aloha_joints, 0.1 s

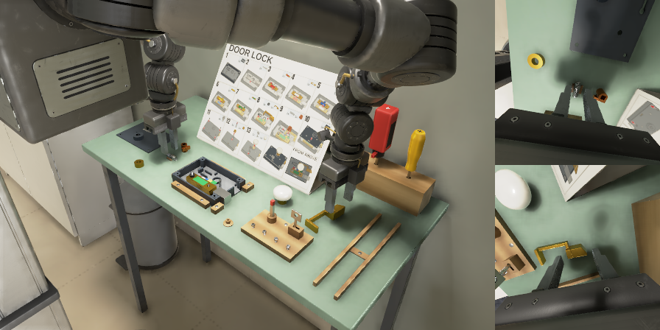R joints 74 33 -117 81 -53 -8 -123, 509 -308 44, 0 0 -100, 99 -15 0, 55. L joints 70 23 -118 100 -57 -24 75, 400 180 36, 0 0 -100, 100 0 0, 24. Torso joints 913. Base. Camera -173 -649 659, 60 56 -57, 68 -74 0
[1.222, 0.398, -2.061, 1.751, -1.002, -0.422, 1.314, 0.21, 1.290, 0.579, -2.040, 1.407, -0.922, -0.137, -2.153, 0.50, 0.913, 0.000, 0.000, 0.000]

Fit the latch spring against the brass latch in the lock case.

[1.222, 0.398, -2.061, 1.751, -1.002, -0.422, 1.313, 0.21, 1.283, 0.575, -2.041, 1.399, -0.917, -0.138, -2.155, 0.50, 0.913, 0.000, 0.000, 0.000]
